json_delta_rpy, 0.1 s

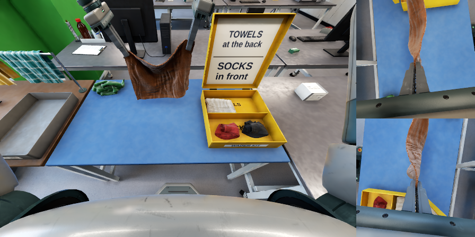R 704 -47 404, 0 23 -97, 100 0 0, 3. L 700 245 377, 3 -33 -94, -100 -6 -2, 3. Base. Head 0 54. Camera 130 1 652, 58 0 -82, 0 -100 0

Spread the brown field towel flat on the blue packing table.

{"right": {"position": {"x": 2.2, "y": -1.9, "z": -4.3}, "grip": 0.01}, "left": {"position": {"x": 2.5, "y": 0.0, "z": 4.8}, "rotation": {"roll": 1.2, "pitch": 0.1, "yaw": -1.2}, "grip": 0.00}}
